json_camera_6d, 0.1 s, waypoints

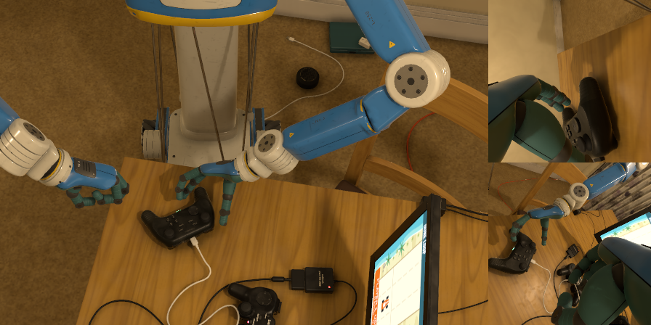R -260 78 1377, -1 65 76, 98 -13 12, 8, tips 18 31 106, 18 64 108, 6 44 74. L -87 95 1611, -39 86 32, 81 49 -33, 95, tips 15 8 124, 21 -101 125, 5 -102 125. Camera 1492, 2 -51 -86
{"right": {"position": [-0.260, 0.078, 1.377], "rotation": [-0.181, -0.745, 0.642, 0.983, -0.132, 0.124], "gripper": 0.008, "thumb": [0.018, 0.031, 0.106], "index": [0.018, 0.064, 0.108], "middle": [0.006, 0.044, 0.074]}, "left": {"position": [-0.087, 0.095, 1.611], "rotation": [0.445, -0.132, 0.886, 0.808, 0.486, -0.333], "gripper": 0.095, "thumb": [0.015, 0.008, 0.124], "index": [0.021, -0.101, 0.125], "middle": [0.005, -0.102, 0.125]}}

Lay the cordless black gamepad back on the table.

{"right": {"position": [-0.261, 0.078, 1.378], "rotation": [-0.181, -0.745, 0.642, 0.983, -0.132, 0.124], "gripper": 0.008, "thumb": [0.017, 0.030, 0.106], "index": [0.018, 0.064, 0.107], "middle": [0.006, 0.044, 0.074]}, "left": {"position": [-0.057, 0.001, 1.539], "rotation": [0.451, -0.126, 0.883, 0.803, 0.488, -0.341], "gripper": 0.095, "thumb": [0.015, 0.009, 0.124], "index": [0.021, -0.103, 0.125], "middle": [0.005, -0.102, 0.125]}}
